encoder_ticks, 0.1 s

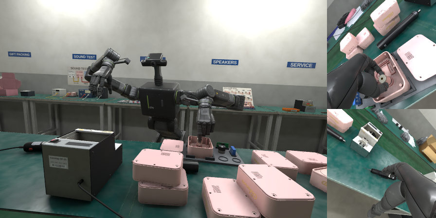R joints 136 36 -85 98 86 -86 53, 572 -112 234, 0 0 -100, 98 18 0, 96, tips 15 -12 123, 21 106 124, 4 106 125, -13 107 122, -28 104 102. L joints 107 76 -77 114 67 -76 48, 548 376 61, 0 0 -100, -99 -17 0, 9, tips 15 -30 124, 15 -64 125, 6 -45 63, -10 -43 56, -22 -42 51. Torso joints 101. Base. Camera 1221 432 303, -93 -32 -17, -33 94 5
3596,2461,1082,3157,3030,1074,2647,96,15,-12,123,21,106,124,4,106,125,-13,107,122,-28,104,102,3264,2917,1168,3341,2813,1188,2599,9,15,-30,124,15,-64,125,6,-45,63,-10,-43,56,-22,-42,51,101,0,0,2048

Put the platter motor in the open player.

3596,2461,1082,3158,3030,1074,2647,96,15,-12,123,21,106,124,4,106,125,-13,107,122,-28,104,102,3256,2919,1165,3343,2807,1197,2602,0,17,-46,119,18,-49,120,6,-44,63,-10,-44,56,-22,-42,50,101,0,0,2048
